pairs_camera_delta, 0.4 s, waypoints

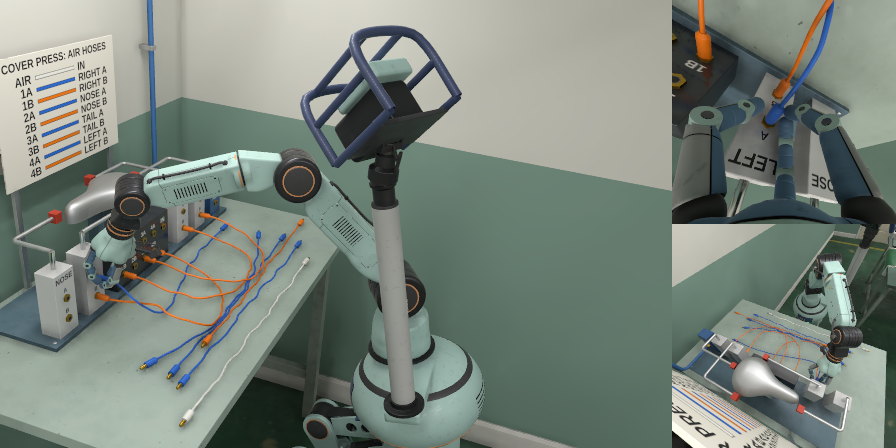R -539 128 1453, -44 74 50, -31 40 -86, 17, tips 0 -33 145, 9 4 148, -5 5 145. Base. Camera 919, 10 -89 -44

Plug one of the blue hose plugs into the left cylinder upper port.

position x=-3 y=+0 z=+1 rotation rx=+0.1 ry=+0.4 rz=-0.1 grip=+4 thumb thumb_x=+0 thumb_y=+2 thumb_z=+0 index index_x=-2 index_y=+0 index_z=-1 middle middle_x=-12 middle_y=-5 middle_z=+4 | base forward=+0 left=+0 turn_left=+0.0
